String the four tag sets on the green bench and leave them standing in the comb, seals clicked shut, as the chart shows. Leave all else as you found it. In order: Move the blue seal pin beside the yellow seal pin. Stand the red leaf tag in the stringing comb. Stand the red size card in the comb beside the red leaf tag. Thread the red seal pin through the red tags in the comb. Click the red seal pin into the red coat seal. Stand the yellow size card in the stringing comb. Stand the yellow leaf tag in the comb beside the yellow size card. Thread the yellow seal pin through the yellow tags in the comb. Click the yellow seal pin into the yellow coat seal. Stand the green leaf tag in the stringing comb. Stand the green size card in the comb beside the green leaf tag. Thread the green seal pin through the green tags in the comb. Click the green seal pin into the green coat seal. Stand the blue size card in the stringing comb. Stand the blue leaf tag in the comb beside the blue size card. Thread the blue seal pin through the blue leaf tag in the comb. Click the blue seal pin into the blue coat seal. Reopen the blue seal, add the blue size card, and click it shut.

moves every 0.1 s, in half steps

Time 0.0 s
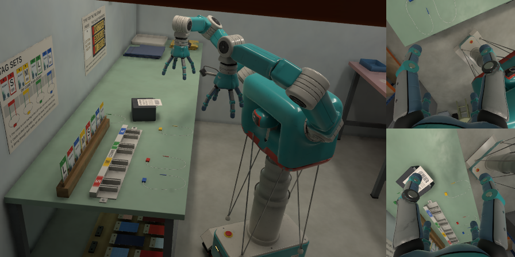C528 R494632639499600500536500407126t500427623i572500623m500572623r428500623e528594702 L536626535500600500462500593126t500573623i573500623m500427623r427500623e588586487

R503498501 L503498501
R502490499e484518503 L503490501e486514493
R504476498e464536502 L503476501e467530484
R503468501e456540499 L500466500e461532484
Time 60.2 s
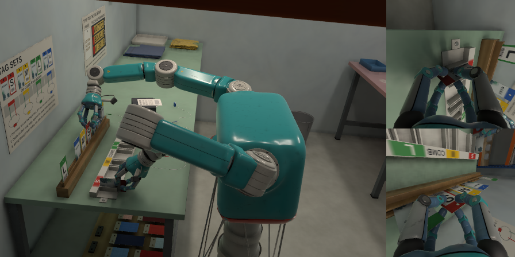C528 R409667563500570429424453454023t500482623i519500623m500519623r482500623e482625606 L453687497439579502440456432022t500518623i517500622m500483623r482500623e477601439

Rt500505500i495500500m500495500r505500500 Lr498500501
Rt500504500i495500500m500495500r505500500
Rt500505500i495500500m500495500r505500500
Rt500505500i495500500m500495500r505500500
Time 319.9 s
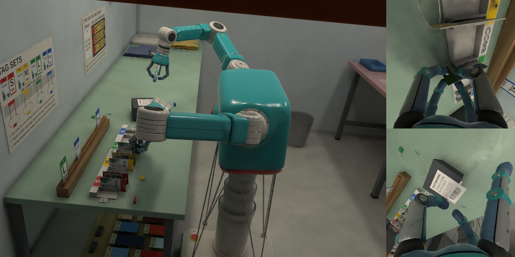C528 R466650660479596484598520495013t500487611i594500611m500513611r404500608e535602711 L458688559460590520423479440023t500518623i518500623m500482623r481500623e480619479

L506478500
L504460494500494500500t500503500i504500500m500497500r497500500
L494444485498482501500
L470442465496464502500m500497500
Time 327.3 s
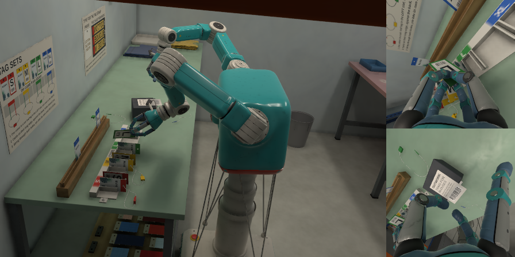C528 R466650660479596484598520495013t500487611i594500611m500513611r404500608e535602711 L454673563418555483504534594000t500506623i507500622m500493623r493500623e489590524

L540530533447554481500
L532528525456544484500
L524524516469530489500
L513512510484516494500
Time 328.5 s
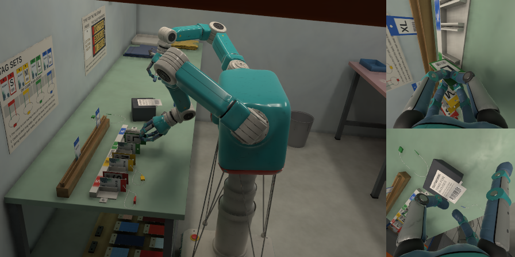C528 R466650660479596484598520495013t500487611i594500611m500513611r404500608e535602711 L461683570422562495541558571000t500506623i507500622m500493623r493500623e490591531

L500518500502500499500
L503518501
L503516501
L500510500
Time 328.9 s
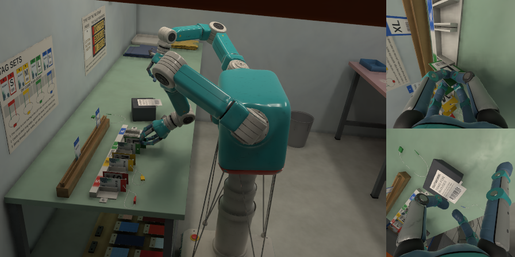C528 R466650660479596484598520495013t500487611i594500611m500513611r404500608e535602711 L462687570422562495541557571000t500506623i507500622m500493623r493500623e489595532

L500504500
L502500499
hold
Li485499491m500516490r515499491
Lt500489493i487499493m500514492r513499493
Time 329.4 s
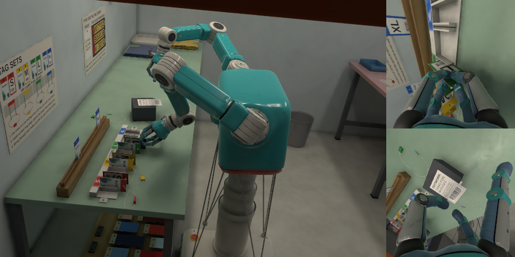C528 R466650660479596484598520495013t500487611i594500611m500513611r404500608e535602711 L461687570422562495541557571000t500506623i507500622m500493623r493500623e488596533

Lt500495497i495500497m500506497r506500497
Lt500501500i501500500m500499500r499500500
Lt500502500i502500500m500498500r498500500
Lt500503500i503500500m500497500r497500500
Lt500503500i504500500m500496500r496500500
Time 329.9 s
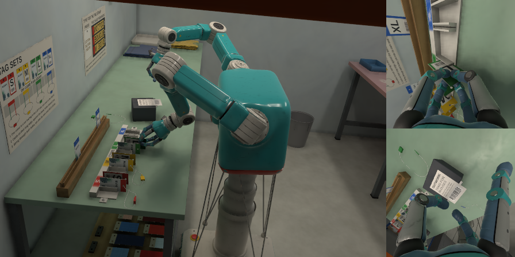C528 R466650660479596484598520495013t500487611i594500611m500513611r404500608e535602711 L461687570422562495541557571005t500509623i510500623m500491624r490500624e488596533

Lt500510500i511500500m500489500r490500500
Li509500500m500490499
Li506500501m500493500r494500500
Lm500497500
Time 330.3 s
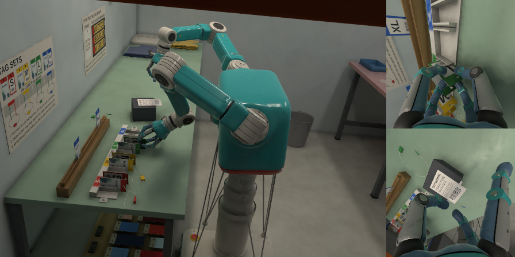C528 R466650660479596484598520495013t500487611i594500611m500513611r404500608e535602711 L461687570422562495541557571023t500518623i519500623m500482623r482500624e488596533

L502496499
L504486500
L508472499e513474499
L508460499506492500500e511470491
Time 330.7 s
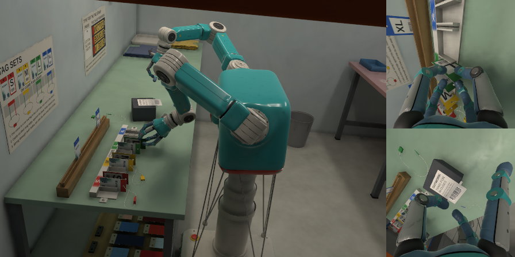C528 R466650660479596484598520495013t500487611i594500611m500513611r404500608e535602711 L462684570422562495540557572024t500519623i519500624m500481623r482500624e490593532

L507456497514482496500e506472478
L504460490522468491500
L500464485531454487500
L498466479538444486500
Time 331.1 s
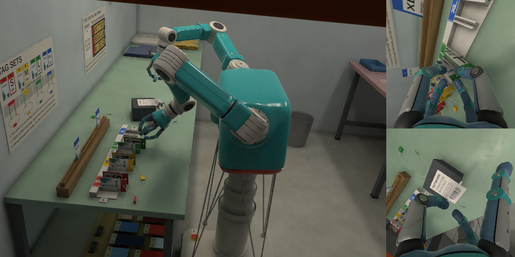C528 R466650660479596484598520495013t500487611i594500611m500513611r404500608e535602711 L463676567429570487521538590024t500519623i519500624m500481623r482500624e490588525

L497466473541438485500
L496464471545436483500
L496462471545434483500e497490432
L496462471544434481500e502490432
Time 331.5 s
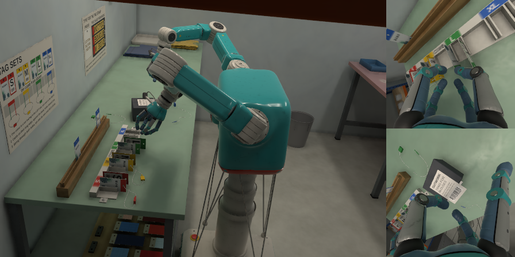C528 R466650660479596484598520495013t500487611i594500611m500513611r404500608e535602711 L462669561448583482475505597024t500519623i519500624m500481623r482500624e488587511

L498462470544434481500e504494427
L498462468545434483500e505498424
L498462470545434483500e509500423
L498464470545434483500e513502423
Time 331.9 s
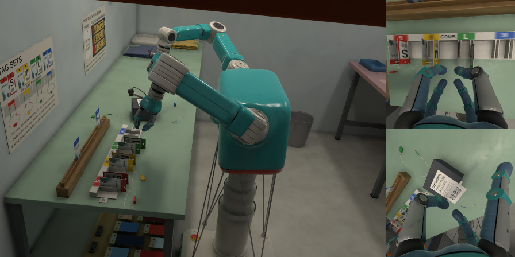C528 R466650660479596484598521495013t500487611i594500611m500513611r404500608e535602711 L462661554467594492431482570024t500519623i519500624m500481623r482500624e489586494

L498464468545434483500e517504421
L498462468545436483500e521506422
L498464468544436481500e526508424
L498470475537446484500
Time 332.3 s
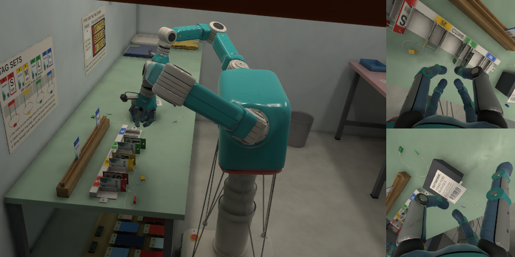C528 R466650660479596484598520495013t500487611i594500611m500513611r404500608e535602711 L462654548479597511405477520024t500519623i519500624m500481623r482500624e494587477

L499476481528460490500
L502486488515478494500
hold
L502498499500500500500
hold
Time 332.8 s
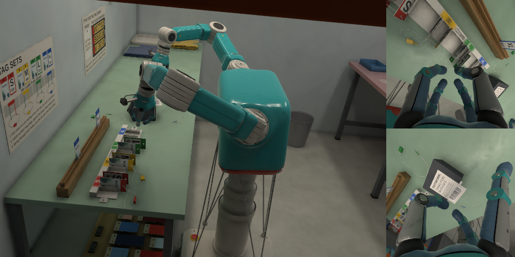C528 R466650660479596484598520495013t500487611i594500611m500513611r404500608e535602711 L462652546481596518402480504024t500519623i519500624m500481623r482500624e497588470

L502498499i500500499
Lt500505502i508500502m500495502r492500502
Lt500521505i529500505m500479505r471500505
Lt500540504i550500500m500460504r441500496
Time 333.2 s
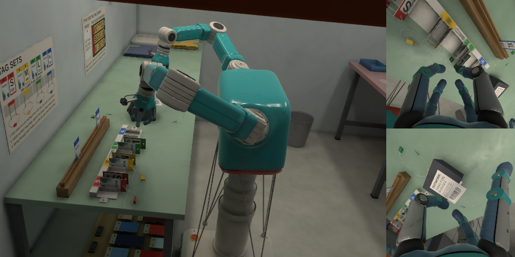C528 R466650660479596484598520495013t500487611i594500611m500513611r404500608e535602711 L462652546481596518402479505036t500525626i527500626m500476625r474500626e497588470

Lt500542499i564500487m500453498r438500489
Lt500535495i551500482m500464495r449500482
Li531500484
Lt500509497i513500491m500491497r487500490
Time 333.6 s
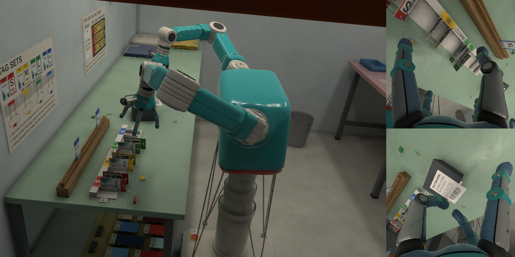C528 R466650660479596484598520495013t500487611i594500611m500513611r404500608e535602711 L462652546481596518402479505126t500571624i589500614m500431625r410500614e497588470

Li507500494r493500494
R500498500500502500500 Lt500498499m500501499
R478506494500516496500 L501498497t500489500m500510500r498500498
R451518488501536491500 L501498491t500487500i502500499m500511500
